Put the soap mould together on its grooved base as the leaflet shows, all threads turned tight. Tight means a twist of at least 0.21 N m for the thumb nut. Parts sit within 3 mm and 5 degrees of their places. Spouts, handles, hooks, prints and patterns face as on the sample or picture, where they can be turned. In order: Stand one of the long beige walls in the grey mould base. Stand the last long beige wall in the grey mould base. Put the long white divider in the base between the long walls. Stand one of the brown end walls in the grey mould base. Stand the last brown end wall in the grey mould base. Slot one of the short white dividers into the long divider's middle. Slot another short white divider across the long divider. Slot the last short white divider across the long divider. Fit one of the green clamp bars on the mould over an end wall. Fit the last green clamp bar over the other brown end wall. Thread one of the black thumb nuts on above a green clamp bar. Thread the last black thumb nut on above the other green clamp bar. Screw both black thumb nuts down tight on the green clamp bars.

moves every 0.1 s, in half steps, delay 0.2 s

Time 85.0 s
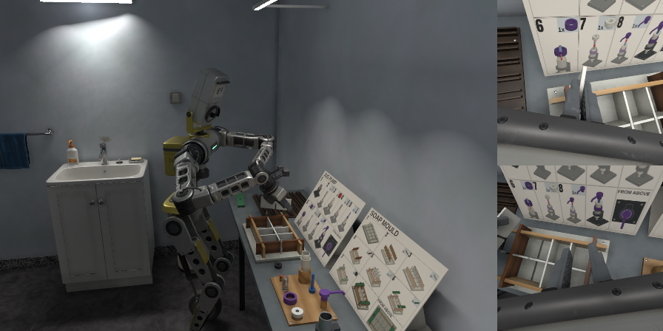C517 R540651601554577535555500417025e443632570 L542670656565576494490500400004e521618730

L477504454498466501500
L482516464498474501500
L486528478500484500500
L495528489500492500500
L498520496
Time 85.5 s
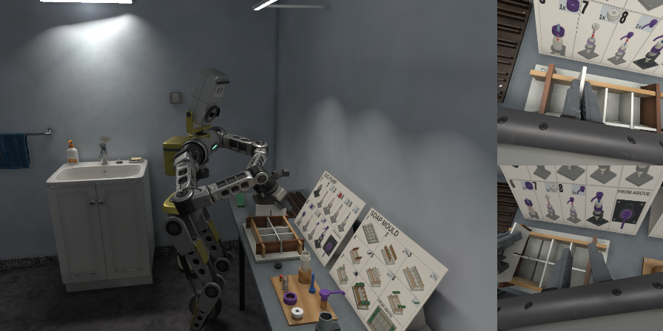C517 R540651601554577535555500417025e443632570 L537673646563577511518500402004e512622710

L500510500
hold
hold
L499510498
L501516497
L502514499
